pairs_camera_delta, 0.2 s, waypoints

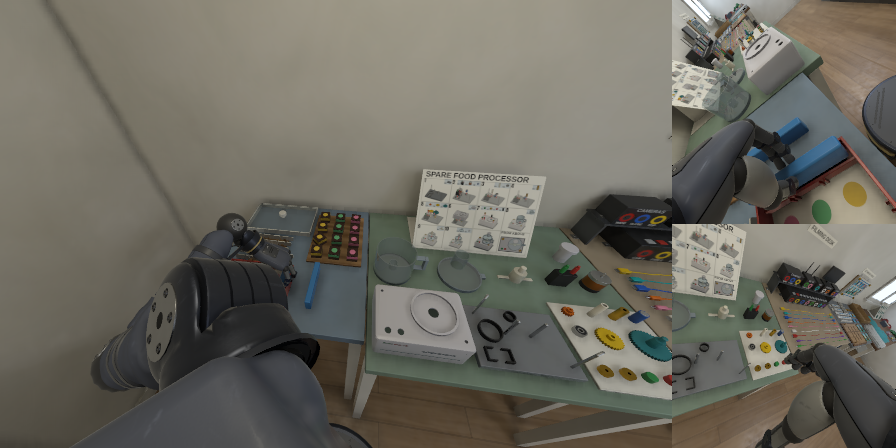R 489 179 262, 0 75 66, 81 -39 44, 96, tips 15 -12 123, 21 106 124, 4 106 125, -13 107 122, -28 104 102. L -168 173 689, 0 75 66, -99 -9 10, 14, tips 15 -32 124, 24 -61 125, 6 -61 125, -10 -43 56, -22 -42 51. Base. Head 54 41. Camera 660, 0 -75 -66

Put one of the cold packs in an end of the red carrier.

R: position x=+0 y=+0 z=+0 thumb thumb_x=+0 thumb_y=+0 thumb_z=+0 | L: position x=-1 y=+9 z=+8 rotation rx=+0.1 ry=+0.0 rz=-0.1 grip=-14 thumb thumb_x=+0 thumb_y=-13 thumb_z=-4 index index_x=-1 index_y=+7 index_z=-2 middle middle_x=+0 middle_y=+8 middle_z=-3 ring ring_x=+0 ring_y=+0 ring_z=+0 little little_x=+1 little_y=+1 little_z=+0 | base forward=+0 left=+0 turn_left=+0.0 | head pan=-0.1 tilt=+0.0
